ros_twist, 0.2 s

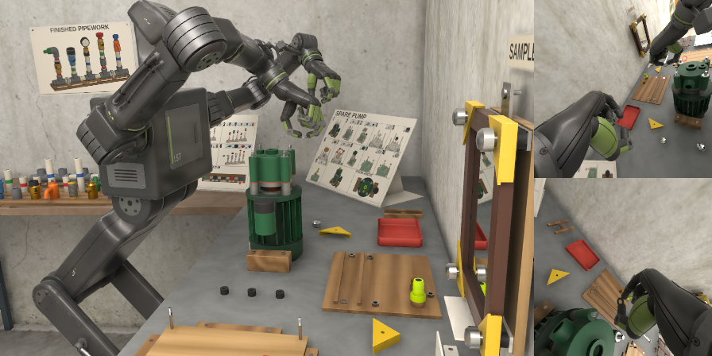R 404 29 289, 7 -22 -97, 97 26 1, 3, tips 17 33 107, 18 58 108, 6 45 65, -10 42 58, -22 41 53. L 371 297 337, 0 -26 -97, -82 55 -15, 8, tips 18 -30 106, 18 -64 108, 6 -43 74, -10 -40 66, -22 -39 60. Base. Camera 724 -1034 487, -36 90 -25, 93 36 -5

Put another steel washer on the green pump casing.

right_twist: {linear: {x: -0.140, y: 0.049, z: -0.024}, angular: {x: -0.05, y: -0.02, z: -0.05}}
right_gripper: {position: 0.000}
right_thumb: {thumb_x: 0.000, thumb_y: 0.000, thumb_z: 0.000}
right_index: {index_x: 0.000, index_y: 0.000, index_z: 0.000}
right_middle: {middle_x: 0.000, middle_y: 0.000, middle_z: 0.000}
right_ring: {ring_x: 0.000, ring_y: 0.000, ring_z: 0.000}
right_little: {little_x: 0.000, little_y: 0.000, little_z: 0.000}
left_twist: {linear: {x: -0.002, y: 0.002, z: 0.000}, angular: {x: 0.00, y: 0.00, z: 0.00}}
left_gripper: {position: 0.009}
left_thumb: {thumb_x: 0.000, thumb_y: 0.000, thumb_z: 0.000}
left_index: {index_x: 0.000, index_y: 0.000, index_z: 0.000}
left_middle: {middle_x: 0.000, middle_y: 0.000, middle_z: 0.000}
left_ring: {ring_x: 0.000, ring_y: 0.000, ring_z: 0.000}
left_little: {little_x: 0.000, little_y: 0.000, little_z: 0.000}
cmd_vel: {linear: {x: 0.000, y: 0.000}, angular: {z: 0.00}}
